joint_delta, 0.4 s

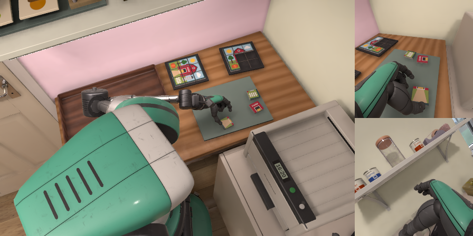R joints 13 9 3 134 26 -52 66, 517 -149 379, 60 79 -15, 79 -56 26, 96, tips 15 -12 123, 21 106 124, 4 106 125, -13 107 122, -28 104 102. L joints -60 30 37 137 29 -37 72, 301 407 57, 44 -35 -83, -63 -77 0, 41, tips 15 -8 124, 15 -85 125, 7 -44 74, -10 -40 66, -21 -39 59. Torso joints 325. Base. Camera 152 -181 1096, -4 50 -87, 100 -4 -7

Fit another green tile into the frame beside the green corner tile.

R501500500501500498501500t500500500 L435598556400914624115501t500500500i500500500m500500500l500500500 T499 B500500500
